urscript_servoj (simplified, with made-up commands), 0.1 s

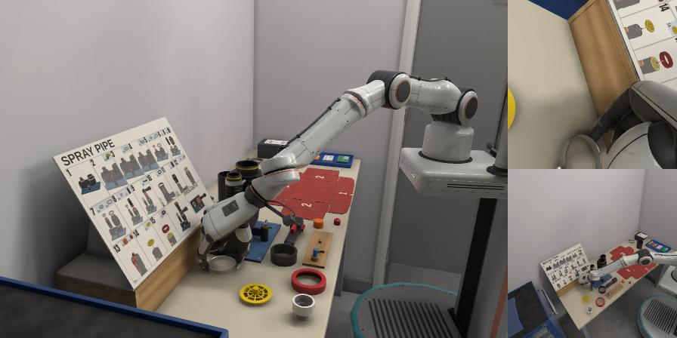R joints -41 72 49 -54 38 30, 752 486 22, 14 -27 -95, 89 46 0, 46, tips 22 19 177, 22 110 178, 9 62 103, -14 57 92, -30 55 83. Torso joints 568. Base. Camera 563 1388 586, 11 -94 -32, -99 -12 1
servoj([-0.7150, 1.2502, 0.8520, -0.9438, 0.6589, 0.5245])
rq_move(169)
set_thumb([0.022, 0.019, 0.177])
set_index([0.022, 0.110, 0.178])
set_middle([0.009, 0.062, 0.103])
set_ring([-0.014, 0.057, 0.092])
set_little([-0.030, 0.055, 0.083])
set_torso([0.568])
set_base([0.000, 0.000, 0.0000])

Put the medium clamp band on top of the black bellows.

servoj([-0.7150, 1.2502, 0.8521, -0.9442, 0.6586, 0.5253])
rq_move(199)
set_thumb([0.021, 0.031, 0.176])
set_index([0.022, 0.099, 0.177])
set_middle([0.009, 0.062, 0.098])
set_ring([-0.014, 0.057, 0.088])
set_little([-0.029, 0.056, 0.079])
